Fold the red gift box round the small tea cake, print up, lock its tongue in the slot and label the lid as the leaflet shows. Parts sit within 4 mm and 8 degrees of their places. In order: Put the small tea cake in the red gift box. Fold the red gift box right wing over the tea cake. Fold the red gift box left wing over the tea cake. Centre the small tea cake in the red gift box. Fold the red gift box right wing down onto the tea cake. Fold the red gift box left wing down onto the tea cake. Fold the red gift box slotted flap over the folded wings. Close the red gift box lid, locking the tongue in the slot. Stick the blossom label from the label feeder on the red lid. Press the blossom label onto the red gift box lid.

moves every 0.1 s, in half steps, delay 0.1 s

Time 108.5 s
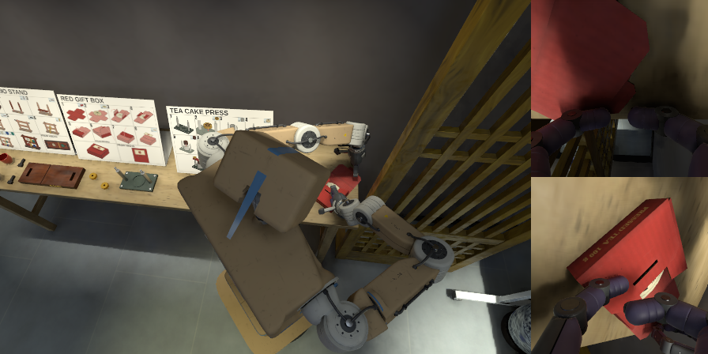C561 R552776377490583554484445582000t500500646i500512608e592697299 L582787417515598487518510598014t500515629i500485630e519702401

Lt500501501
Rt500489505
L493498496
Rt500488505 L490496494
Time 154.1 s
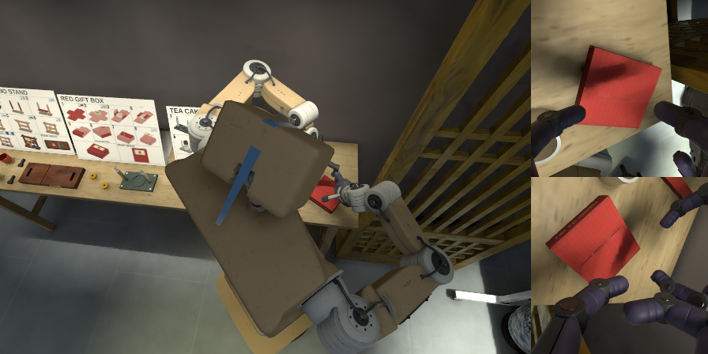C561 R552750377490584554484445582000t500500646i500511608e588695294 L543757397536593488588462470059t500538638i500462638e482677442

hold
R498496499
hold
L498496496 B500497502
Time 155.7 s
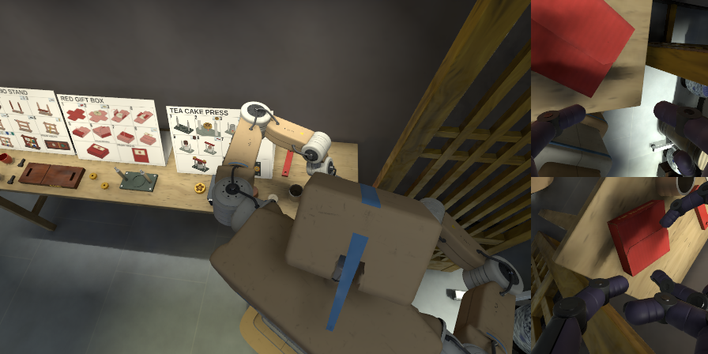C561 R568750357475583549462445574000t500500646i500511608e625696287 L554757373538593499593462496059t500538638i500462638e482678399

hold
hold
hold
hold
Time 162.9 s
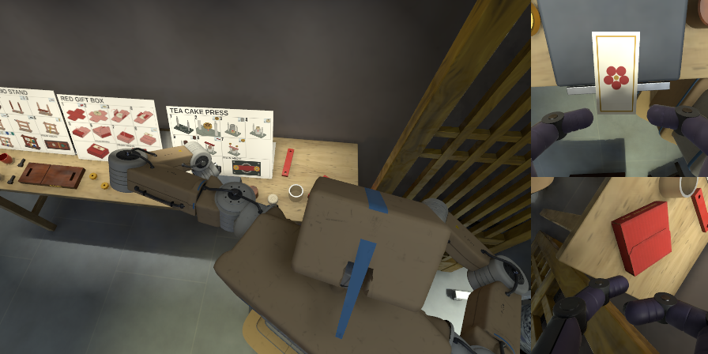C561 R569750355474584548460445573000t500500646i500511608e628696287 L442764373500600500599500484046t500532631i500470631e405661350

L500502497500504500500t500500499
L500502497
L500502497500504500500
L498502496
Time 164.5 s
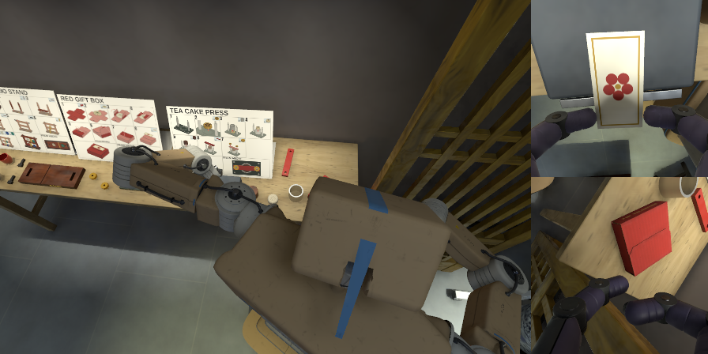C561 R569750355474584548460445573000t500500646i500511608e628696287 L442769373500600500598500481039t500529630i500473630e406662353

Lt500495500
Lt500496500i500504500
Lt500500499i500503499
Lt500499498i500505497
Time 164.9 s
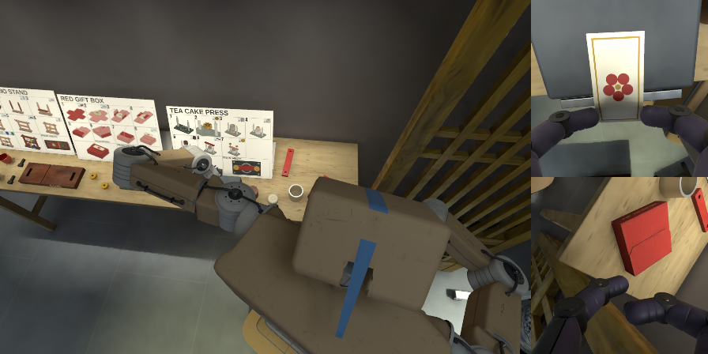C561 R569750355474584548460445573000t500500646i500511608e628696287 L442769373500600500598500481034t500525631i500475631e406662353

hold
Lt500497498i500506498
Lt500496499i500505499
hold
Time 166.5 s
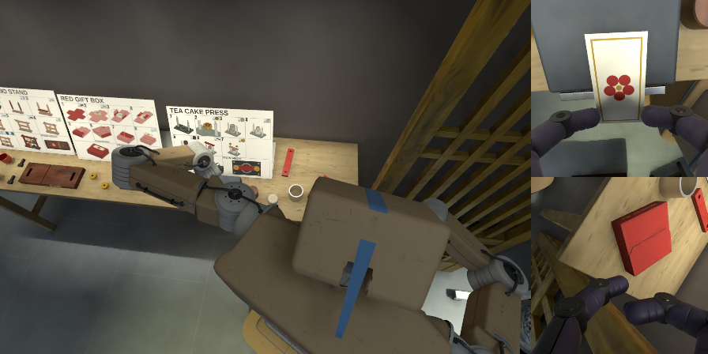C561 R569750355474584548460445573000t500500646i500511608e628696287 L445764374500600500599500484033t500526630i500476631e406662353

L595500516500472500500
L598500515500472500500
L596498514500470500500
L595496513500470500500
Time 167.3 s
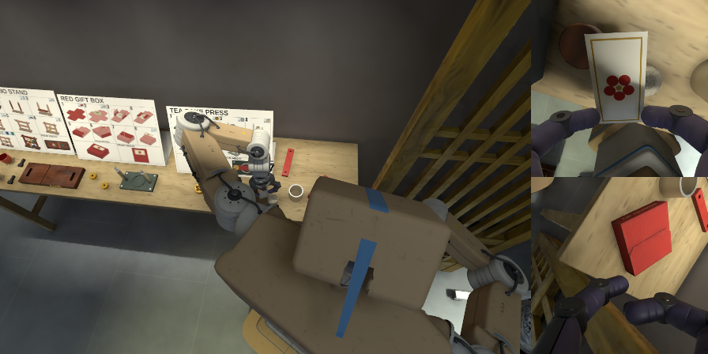C561 R569750355474584548460445573000t500500646i500511608e628696287 L487765382500600500596500528033t500526630i500476631e439671388

L595500513500472500500e596508533
L595500513501474498500e597510523
L590502509501476498500e588508515
L584504507501478498500
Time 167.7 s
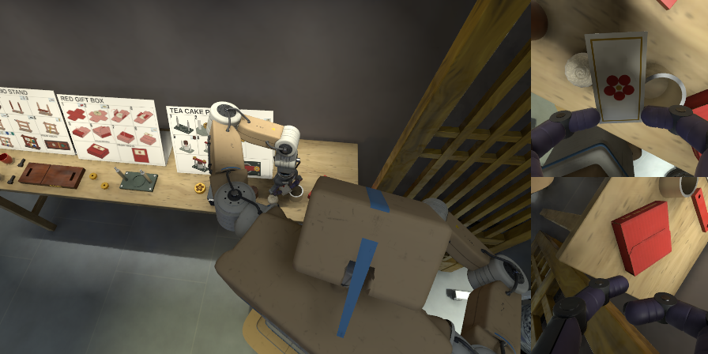C561 R569750355474584548460445573000t500500646i500511608e628696287 L508766385500600500588500547033t500526630i500476631e460673396

L581506504501480498500
L575508502500484500500e579498500
L574510503500486500500e580496495
L574510503501484498500e576508489
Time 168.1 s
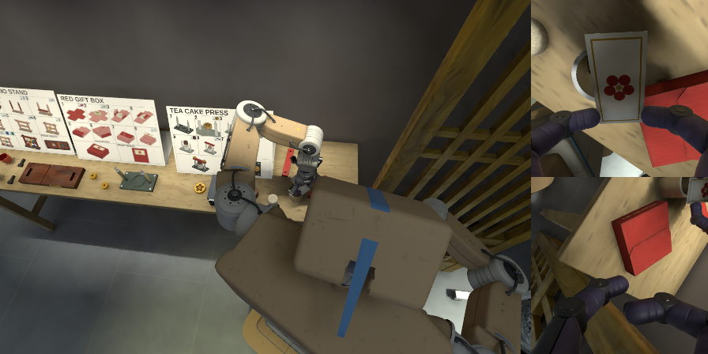C561 R569750355474584548460445573000t500500646i500511608e628696287 L526768386499600499581501559033t500526630i500476631e479674397

L574510500501484498500e568510485
L574510500501486498500
L575510502501486498500
L574510500501486498500
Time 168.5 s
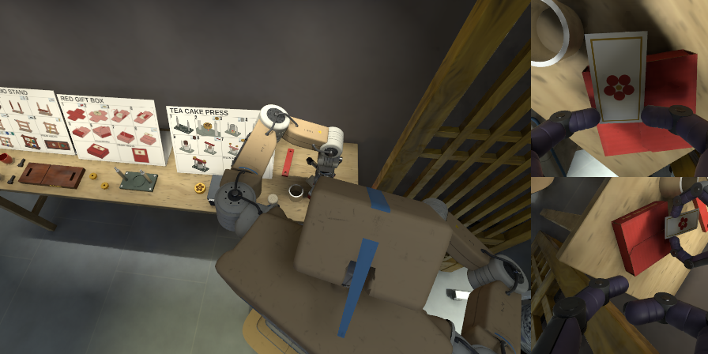C561 R569750355474584548460445573000t500500646i500511608e628696287 L543771387499600499573501568033t500526630i500476631e495676393

L571510500503486500500
L568510501503486500500
L541504498
L513498498
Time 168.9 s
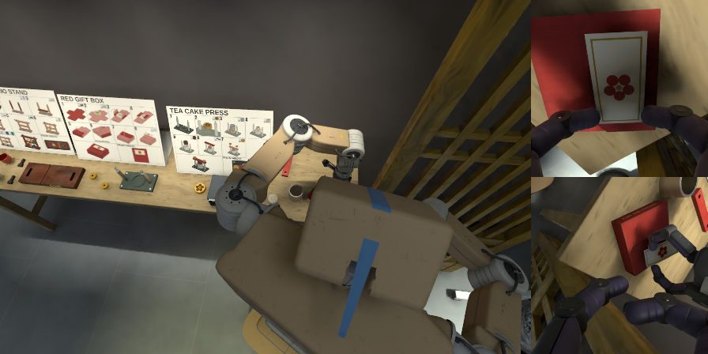C561 R569750355474584548460445573000t500500646i500511608e628696287 L557774388499600499566501575033t500526630i500476631e510679386

hold
hold
hold
hold
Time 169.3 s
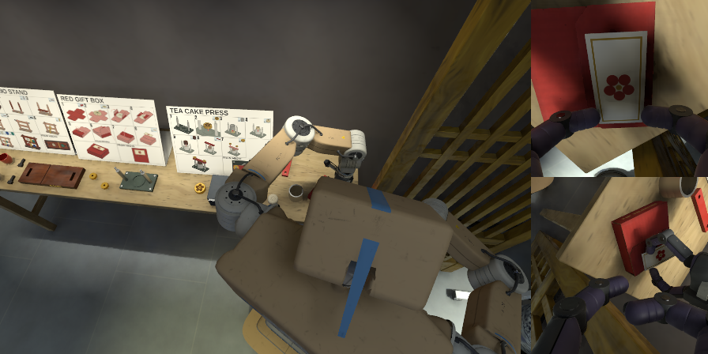C561 R569750355474584548460445573000t500500646i500511608e628696287 L559774388500600500566500575033t500526630i500476631e512679385

L496498499
hold
hold
hold
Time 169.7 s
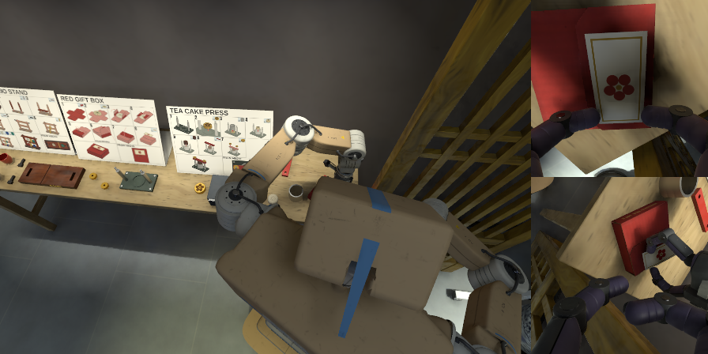C561 R569750355474584548460445573000t500500646i500511608e628696287 L558774388500600500566500575033t500526630i500476631e512679385

L497502497
L497506497500498500500
L497508497
L497508497
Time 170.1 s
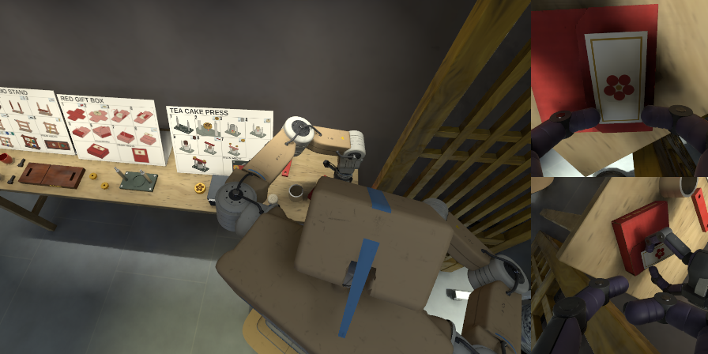C561 R569750355474584548460445573000t500500646i500511608e628696287 L558775388500600500565500576033t500526630i500476631e511680385

L500508497500500497500
L500508497
L497506497
L498506499
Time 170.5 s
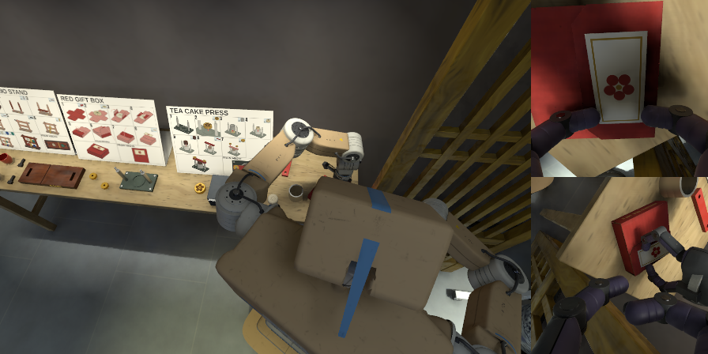C561 R569750355474584548460445573000t500500646i500511608e628696287 L558778388501600500565500576034t500526630i500476631e511681385

hold
hold
Li500505498
Lt500500499i500502499
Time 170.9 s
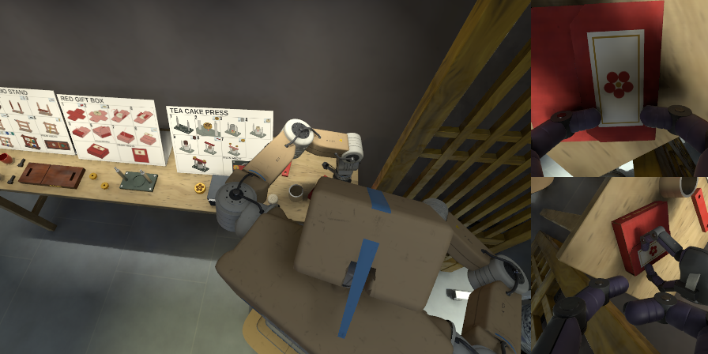C561 R569750355474584548460445573000t500500646i500511608e628696287 L558779388501600500565500576032t500525630i500477630e511682384

Lt500504500i500496500
Lt500507501i500492500
Lt500507502i500490501
L498498496t500508502i500489501
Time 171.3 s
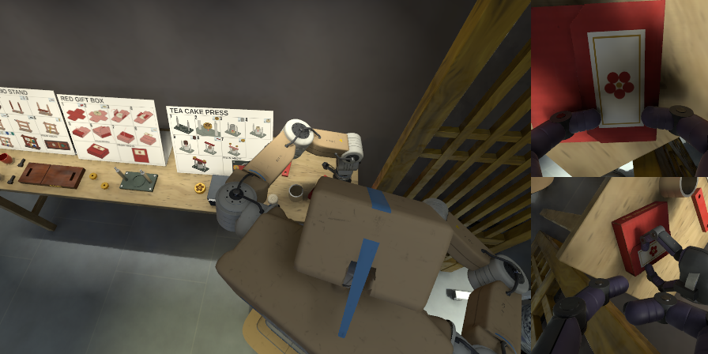C561 R569750355474584548460445573000t500500646i500511608e628696287 L558779388501600500565500576034t500526629i500477629e511682384

Lt500507502i500489502
Lt500506502
Li500494502
Lt500501501i500501500
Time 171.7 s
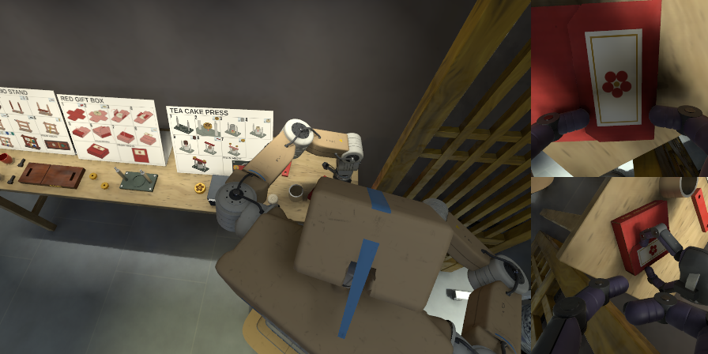C561 R569750355474584548460445573000t500500646i500511608e628696287 L558779388501600500565499576050t500533630i500467630e511682384

Lt500497500i500507499
Lt500495499i500510498
L497500497i500508499
L497496497t500501500i500497501
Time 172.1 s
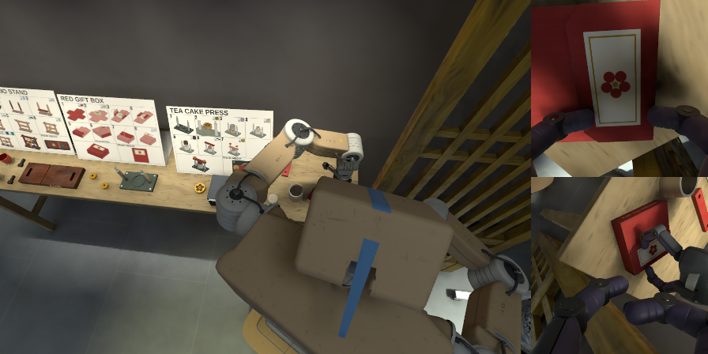C561 R570750355474584548460445573000t500500646i500511608e628696287 L558779388501600500565499576040t500530629i500474629e511682384

L495484496499500502500t500503501i500494502
L492474493497500503500
L481478489493500508500
L468486485488500511500
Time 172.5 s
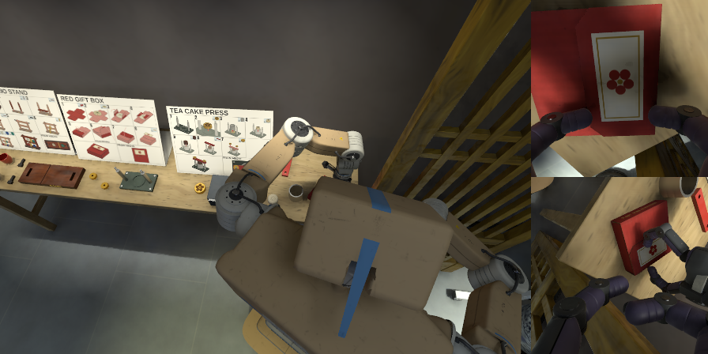C561 R569750355474584548460445573000t500500646i500511608e628696287 L557776388499600498565502576046t500532630i500469630e511680385

L463496484487500512500
L471504485489500509500
L482512490493500505500e510500495
L491516495e514500493
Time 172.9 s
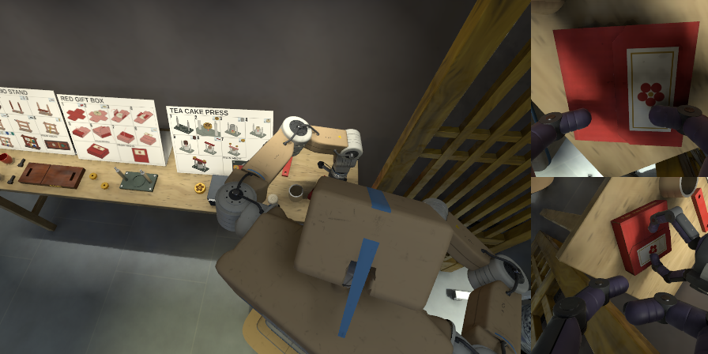C561 R569750355474584548460445573000t500500646i500511608e628696287 L550777385492599490564513575047t500532630i500469631e510680386

hold
L498502496
Lt500500501
hold
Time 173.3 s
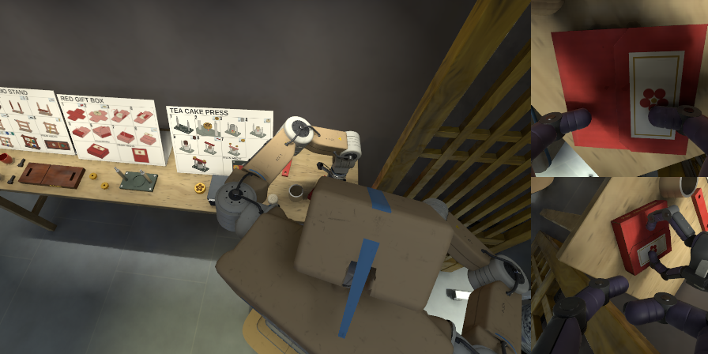C561 R569750355474584548460445573000t500500646i500511608e628696287 L550778385492599490564513575046t500532629i500469631e511680385

hold
L497502495
L497504495t500501502
L497504495499500502500
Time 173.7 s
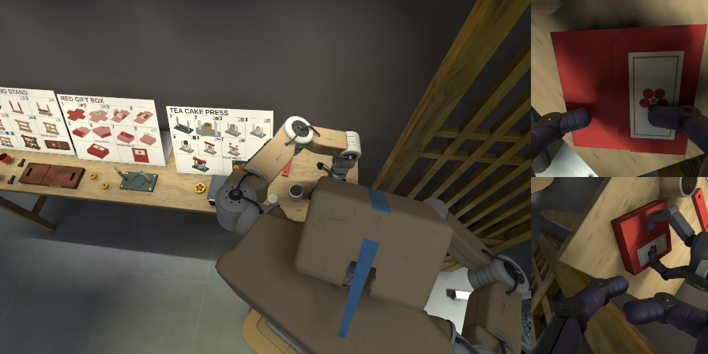C561 R569750355474584548460445573000t500500646i500511608e628696287 L550778385492599490564513576046t500531629i500469631e511680385

L497504495
hold
Lt500502503
hold
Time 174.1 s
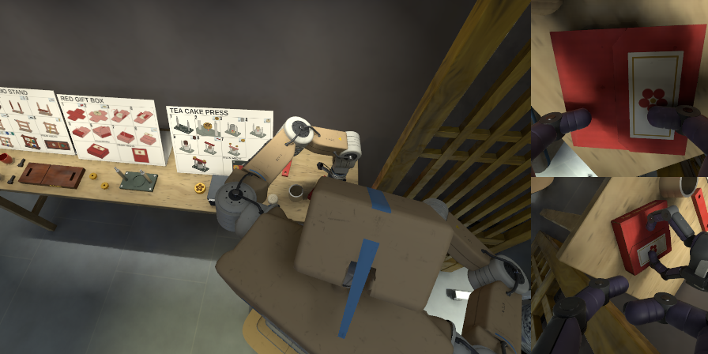C561 R569750355474584548460445573000t500500646i500511608e628696287 L550778385492599490564513576046t500531629i500469631e511680385

hold
L495488496t500507510i500489514
L491468498t500520518i500484516
L477450512503500497500t500523516
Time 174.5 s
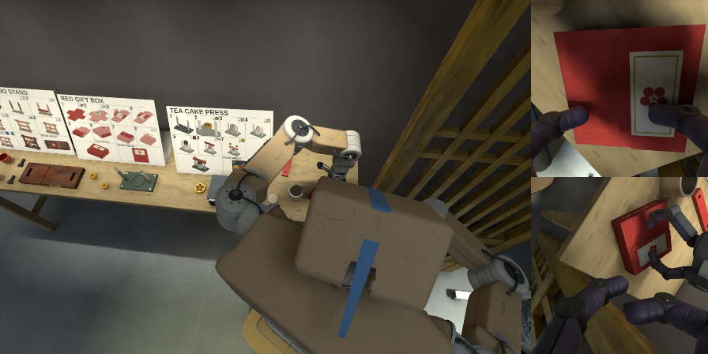C561 R569750355474584548460445573000t500500646i500511608e628696287 L550776385492599490564513575056t500534636i500462639e511679386

L462440525507500495500t500517509i500494505e447452534
L450436533508500494500t500504501i500498501e436444535
L450436533508500494500t500496498e434450528
L449434535509500492500
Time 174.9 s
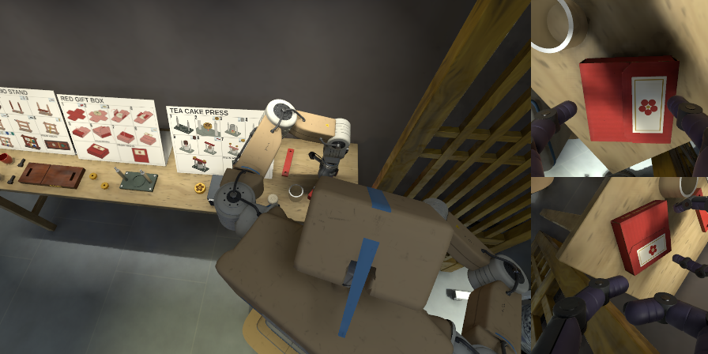C561 R569750355474584548460445573000t500500646i500511608e628696287 L542764391496600495565506576084t500553648i500452647e499670393

L454440532508500494500t500497499
L472462518
hold
L500496497500500500500
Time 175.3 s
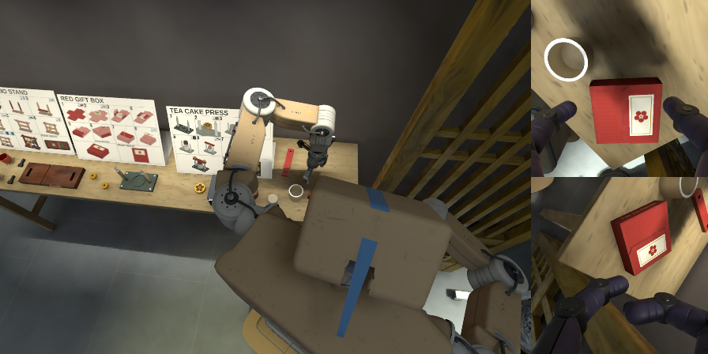C561 R569750355474584548460445573000t500500646i500511608e628696287 L534754397500600500565500576080t500549647i500452647e486662396

L500498497
hold
hold
hold
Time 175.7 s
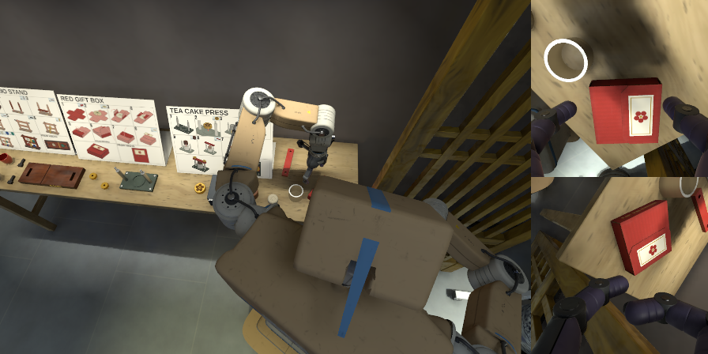C561 R569750355474584548460445573000t500500646i500511608e628696287 L534754397501600500565500576080t500549647i500452647e485662397

hold
hold
hold
hold
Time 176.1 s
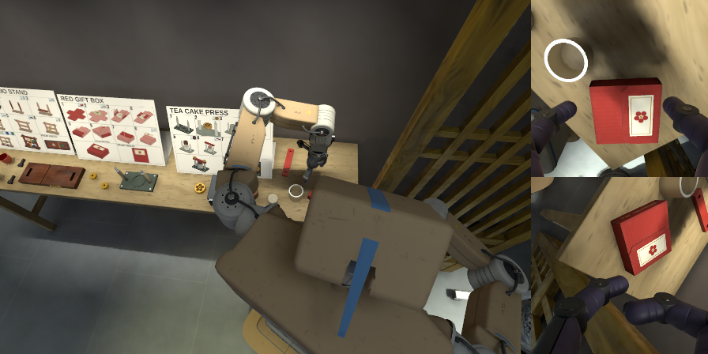C561 R569750355474584548460445573000t500500646i500511608e628696287 L534754397501600500565500576080t500549647i500452647e485662397

hold
hold
hold
hold
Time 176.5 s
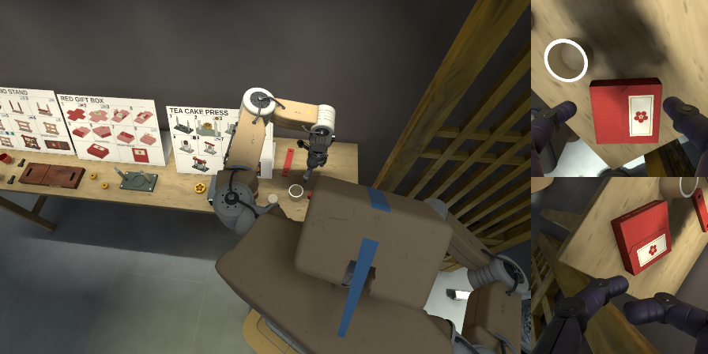C561 R569750355474584548460445573000t500500646i500511608e628696287 L534754397501600500565500576080t500549647i500452647e485662397

hold
hold
hold
hold
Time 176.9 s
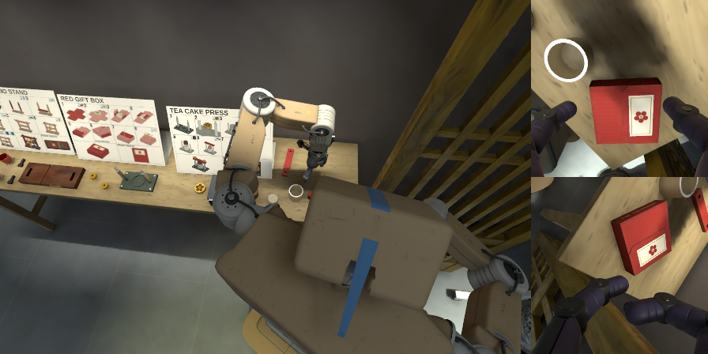C561 R569750355474584548460445573000t500500646i500511608e628696287 L534754397501600500565500576080t500549647i500452647e485662397

done
